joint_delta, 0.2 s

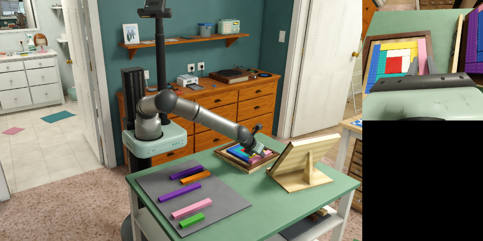R joints 16 64 61 99 -15 26 114, 512 382 57, -8 71 -70, 99 11 0, 23. Torso joints 537. Base. Camera 1396 -595 783, -79 47 -40, 52 86 -2

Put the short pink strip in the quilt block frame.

R498503497500499497498489 B500500500
